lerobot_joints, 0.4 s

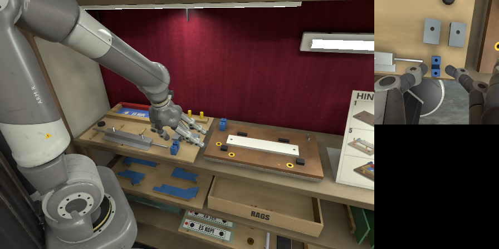R joints 1 -7 25 139 3 35 53, 411 178 82, 25 17 -95, 67 -74 5, 34, tips 0 -30 176, 30 118 163, 0 27 178, -30 122 160. Torso joints 629. Camera 116 -448 582, 42 73 -54, 85 -52 -5
{"j1.pos": 1.3, "j2.pos": -7.4, "j3.pos": 25.2, "j4.pos": 139.4, "j5.pos": 2.6, "j6.pos": 35.2, "j7.pos": 53.5, "grip.pos": 22, "thumb_x.pos": 0.0, "thumb_y.pos": -30.0, "thumb_z.pos": 175.7, "index_x.pos": 30.3, "index_y.pos": 117.9, "index_z.pos": 162.9, "middle_x.pos": 0.0, "middle_y.pos": 27.4, "middle_z.pos": 177.7, "ring_x.pos": -30.3, "ring_y.pos": 121.8, "ring_z.pos": 159.6, "t1.pos": 628.6}

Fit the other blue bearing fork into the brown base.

{"j1.pos": 1.3, "j2.pos": -6.9, "j3.pos": 25.0, "j4.pos": 139.3, "j5.pos": 2.7, "j6.pos": 35.2, "j7.pos": 53.4, "grip.pos": 23, "thumb_x.pos": 0.0, "thumb_y.pos": -30.7, "thumb_z.pos": 175.6, "index_x.pos": 30.3, "index_y.pos": 124.2, "index_z.pos": 156.6, "middle_x.pos": 0.0, "middle_y.pos": 26.7, "middle_z.pos": 177.6, "ring_x.pos": -30.3, "ring_y.pos": 125.0, "ring_z.pos": 156.4, "t1.pos": 628.6}
